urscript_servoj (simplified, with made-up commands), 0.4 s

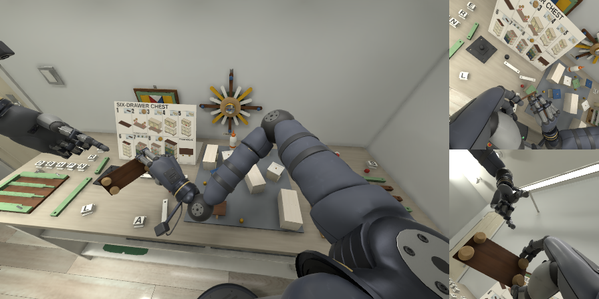R joints 90 21 -125 120 -43 -90 124, 523 49 231, 84 45 -29, 27 11 96, 49, tips 14 14 125, 23 78 126, 6 79 125, -10 43 56, -22 42 51. L joints 120 48 -106 91 136 -73 76, 505 122 356, -47 -75 -46, -65 -6 76, 53, tips 15 0 125, 15 -93 125, 6 -44 74, -10 -40 66, -21 -39 60. Torso joints 702. Base. Head -26 42. Camera 126 -36 581, 67 -32 -66, -43 -90 0
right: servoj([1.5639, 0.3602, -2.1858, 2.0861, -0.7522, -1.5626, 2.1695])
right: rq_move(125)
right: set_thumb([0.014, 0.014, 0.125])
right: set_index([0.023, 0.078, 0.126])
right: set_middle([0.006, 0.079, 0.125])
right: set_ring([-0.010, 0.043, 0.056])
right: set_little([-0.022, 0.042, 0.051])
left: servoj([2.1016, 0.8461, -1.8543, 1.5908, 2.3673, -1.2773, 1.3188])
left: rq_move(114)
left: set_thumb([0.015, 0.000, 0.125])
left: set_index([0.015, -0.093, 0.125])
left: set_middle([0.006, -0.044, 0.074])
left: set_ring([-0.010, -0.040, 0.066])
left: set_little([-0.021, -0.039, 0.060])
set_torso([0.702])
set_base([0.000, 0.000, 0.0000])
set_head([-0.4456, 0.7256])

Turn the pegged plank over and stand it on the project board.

right: servoj([1.5327, 0.4994, -2.1685, 1.9086, -1.4170, -1.4287, 2.3634])
right: rq_move(164)
right: set_thumb([0.016, 0.037, 0.121])
right: set_index([0.021, 0.066, 0.124])
right: set_middle([0.006, 0.068, 0.123])
right: set_ring([-0.011, 0.043, 0.056])
left: servoj([2.0906, 0.8419, -1.8599, 1.5859, 2.3888, -1.2584, 1.3632])
set_torso([0.704])
set_base([0.000, 0.000, -0.0001])
